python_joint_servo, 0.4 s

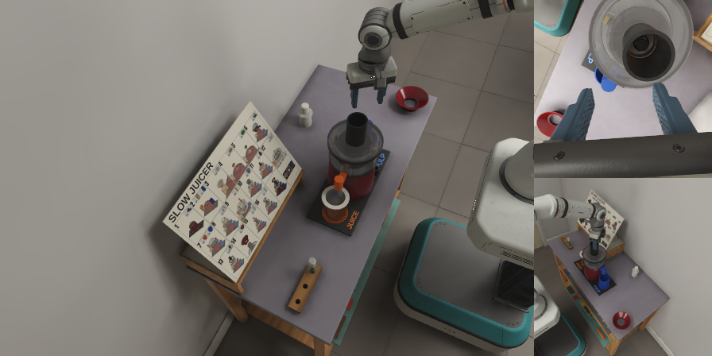R joints -6 12 106 0 61 62, 522 47 379, 0 1 -100, 83 56 0, 58. Torso joints 542. Camera 349 774 1177, 33 -43 -84, -89 -45 -12
arm.servo_j([-0.097, 0.212, 1.855, 0.008, 1.073, 1.074])
arm.gripper.move(0.058)
torso.move(0.542)

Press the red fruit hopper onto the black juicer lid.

arm.servo_j([0.092, 0.228, 1.975, 0.005, 0.943, 0.669])
arm.gripper.move(0.013)
